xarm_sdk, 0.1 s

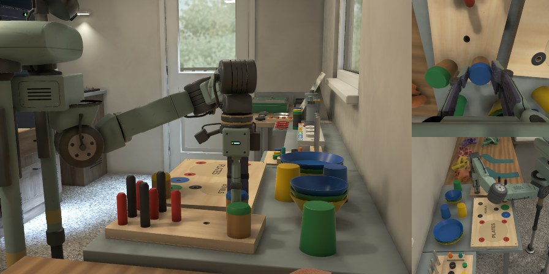R 604 -251 71, 0 0 -100, 18 98 0, 44. Base. Camera 501 -1107 351, 5 98 -18, 100 -5 -1
arm.set_servo_cartesian([603.9, -250.6, 70.6, -179.9, 0.0, 169.8])
arm.set_gripper_position(314)
base.move(0.0, 0.0, 0.0)

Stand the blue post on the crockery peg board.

arm.set_servo_cartesian([604.0, -249.6, 82.6, -179.9, 0.0, 169.9])
arm.set_gripper_position(251)
